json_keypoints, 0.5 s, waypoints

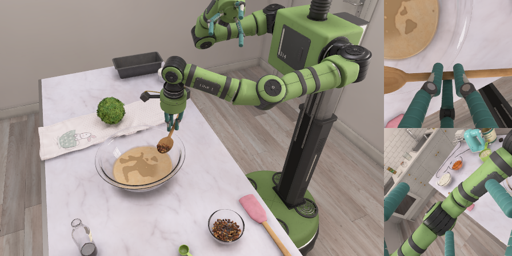R 436 75 454, 44 84 -32, 86 -49 -11, 102. L 620 53 147, 3 -12 -99, -9 -99 11, 17. Camera 855 798 794, -29 -71 -64, -92 38 0
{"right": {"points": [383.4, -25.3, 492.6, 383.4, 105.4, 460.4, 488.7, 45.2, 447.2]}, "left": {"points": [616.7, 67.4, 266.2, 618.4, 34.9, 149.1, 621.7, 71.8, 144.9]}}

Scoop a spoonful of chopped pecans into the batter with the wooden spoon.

{"right": {"points": [383.3, -25.1, 492.6, 383.2, 105.6, 460.5, 488.5, 45.5, 447.2]}, "left": {"points": [622.9, 74.3, 259.4, 633.5, 8.6, 158.9, 635.7, 27.4, 149.2]}}
